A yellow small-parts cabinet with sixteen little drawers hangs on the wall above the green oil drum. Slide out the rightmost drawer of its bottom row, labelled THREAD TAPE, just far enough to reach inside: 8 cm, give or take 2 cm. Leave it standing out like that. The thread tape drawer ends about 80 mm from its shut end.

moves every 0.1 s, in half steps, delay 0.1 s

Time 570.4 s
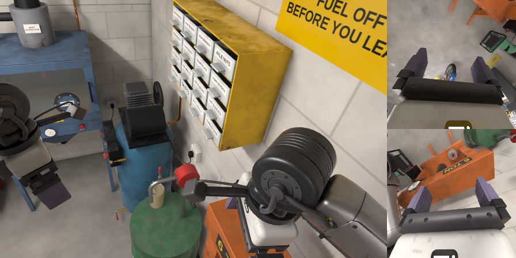C540 R528597301490599508488491599094e589583247 L442600323517599504564493424094e402586253

hold
B502500496
B507500486
B515500473
B523501460
B529501448
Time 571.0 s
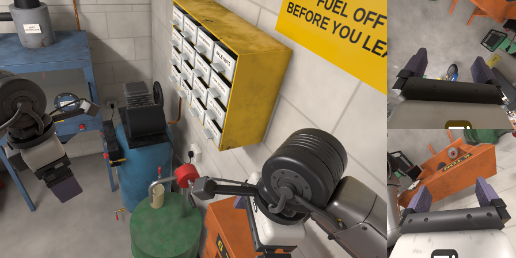C540 R534597302490599509496491600094e590583244 L449600330517599503559493419094e404586263

B534502438
B538505432
B540507427
B540509426
B539512427
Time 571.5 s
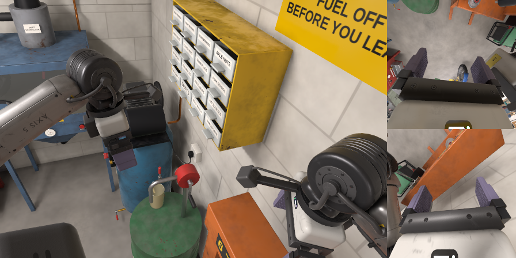C540 R548597302492599511519491598094e591583234 L472599349517599499538493408094e412586290

B537513431
B533513437
B526513446
B520511457
B514508470
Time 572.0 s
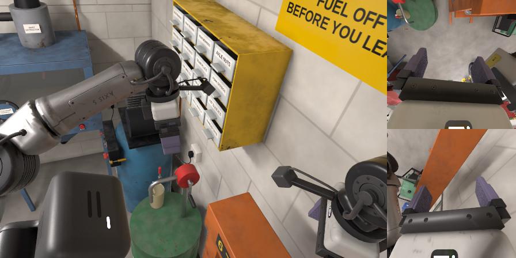C540 R558597298495599512541491591094e583583221 L495600361516599495516493402094e425586320

B508505483
hold
hold
hold
hold
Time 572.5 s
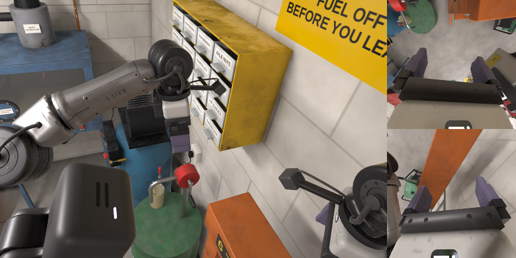C540 R559597296496599512545491589094e580583218 L500600363516599494511493401094e428586326

hold
L496506505499486497500
L491512510497470495500
L487518515497456491500
L486520519495448488500
L485524521493442487500
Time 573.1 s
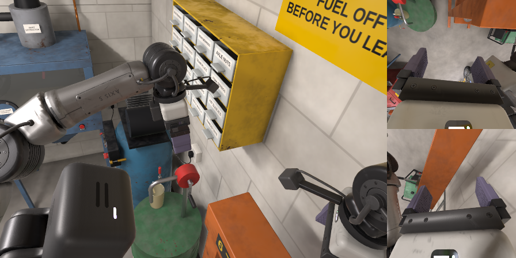C540 R559597297496599512545491589094e580583218 L498603365522597497535489407094e420585328

L487526523492438485500
L487526523488436484500
L488524524486438483500e463492499
L492524525486438483500
L492524527484438483500
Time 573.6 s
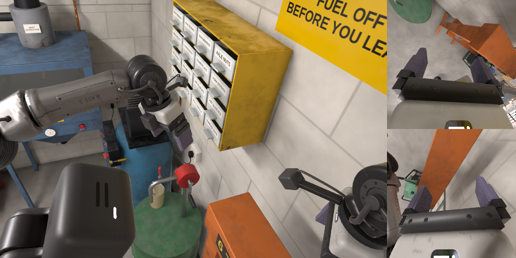C540 R559597297496599512545491589094e580583218 L494609372535593505578473443094e408583329

L494526527481440480500
L496526528481440480500
L498526527479442479500
L499524529478442476500
L501526530476442476500
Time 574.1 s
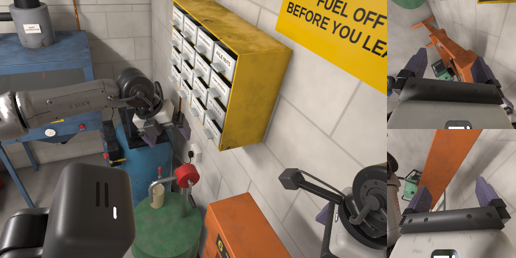C540 R559597297496599512545491589094e580583218 L493616378547588511588454493094e403584330

L503526530474444475478e494498498
L505524531474446475500
L507522531472446475500
L508524534470448474500
L508526534469450472500
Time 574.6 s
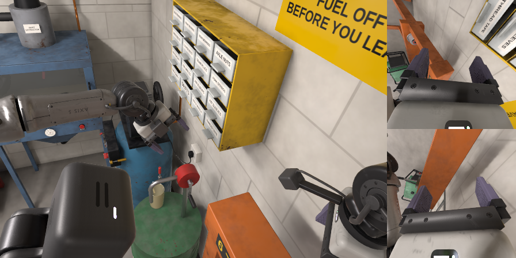C540 R559597297496599512545491589094e580583218 L495623388560578519560441554078e402585330

L511524533467450471500
L513524533467452471500
L517524534465454470500
L516524536463454470500
L518524537464456468500
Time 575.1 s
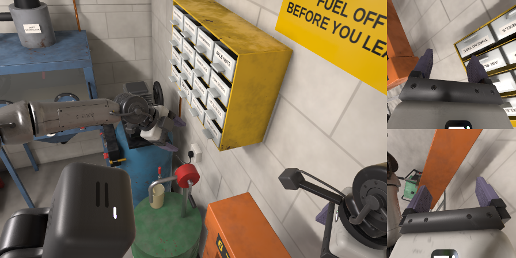C540 R559597297496599512545491589094e580583218 L498630397570567525512455588072e404589334

L520524536464458468500
L520524536463462470500
L519520533467466471500
L517518526472474477500
L512512521481482481500
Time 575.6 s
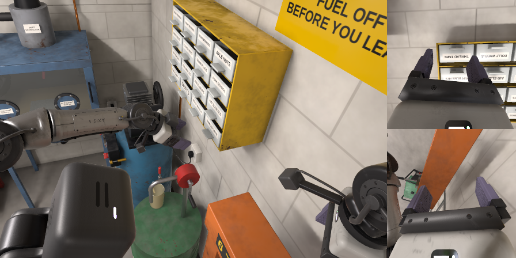C540 R559597297496599512545491589094e580583218 L503636406576557530472486595072e408594338

L508506513489488488500
L503504505494494494500
L501502503
hold
hold
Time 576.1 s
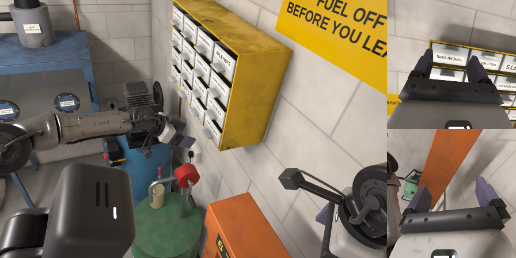C540 R559597297496599512545491589094e580583218 L505638409579553532462500593072e409598340

hold
L517512507
L535526515
L548534521499500502500
L551530524
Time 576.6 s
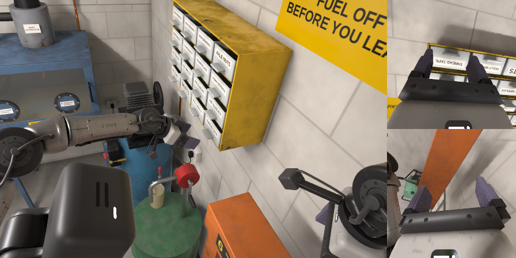C540 R559597297496599512545491589094e580583218 L510641411579553532462500593072e414601341

L548522521
L539510516500500500490
L527502513
L519500508
hold
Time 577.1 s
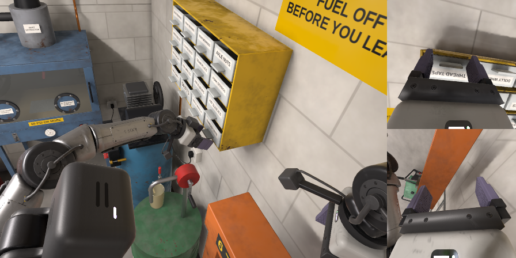C540 R559597297496599512545491589094e580583218 L521645416578554532462500593071e428611343

L502500501
L499500502500500500477
L500500500
hold
hold
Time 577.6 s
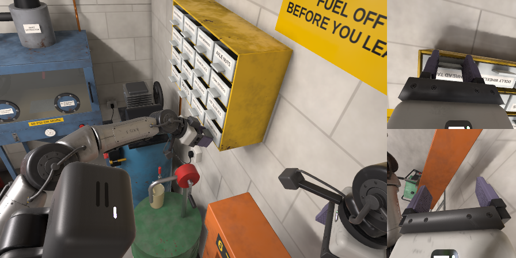C540 R559597297496599512545491589094e580583218 L521645416578554532462500593050e429612343

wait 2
L492500493
L479500487
L464500480
L455500478
L449500476
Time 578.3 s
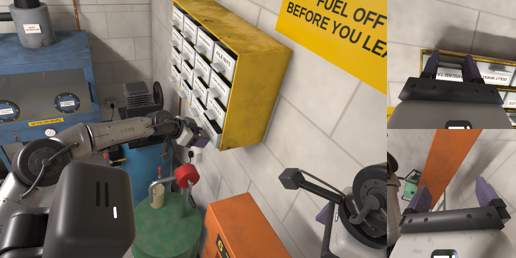C540 R559597297496599512545491589094e580583218 L516645414578553532462500592049e420606343

L449500474
L455500476
L462500480
L473500485
L483500488
